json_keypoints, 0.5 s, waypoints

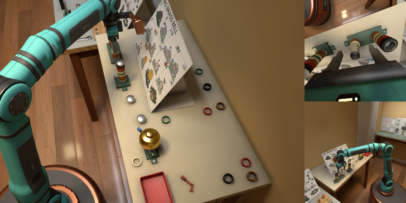R 659 340 98, 0 0 -100, 41 91 0, 79. Camera 266 -535 959, 33 48 -81, 82 -57 0
{"arm": {"points": [658.6, 340.2, 218.0, 638.5, 294.8, 97.9, 679.0, 385.7, 98.0]}}

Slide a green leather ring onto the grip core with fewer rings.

{"arm": {"points": [653.0, 254.3, 303.1, 629.0, 200.3, 183.2, 676.9, 308.0, 183.1]}}
